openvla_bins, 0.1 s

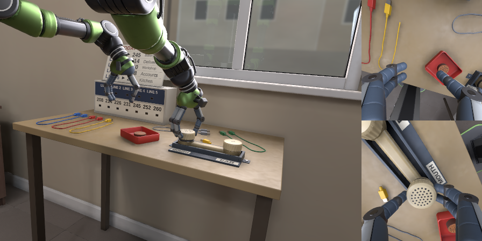R 20 40 801, -9 97 22, -81 6 -59, 49, tips 0 -34 145, 12 31 146, -12 31 146. L -223 -86 902, -8 97 21, 98 11 -14, 60, tips 0 39 145, 12 -38 147, -12 -38 147. Base. Camera 1066, 8 -97 -21

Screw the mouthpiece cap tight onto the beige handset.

128 128 128 125 168 137 68 128 128 128 128 128 128 128 128 128 128 128 128 128 128 128 122 128 128 128 128 128 128 128 128 128 128 128 128
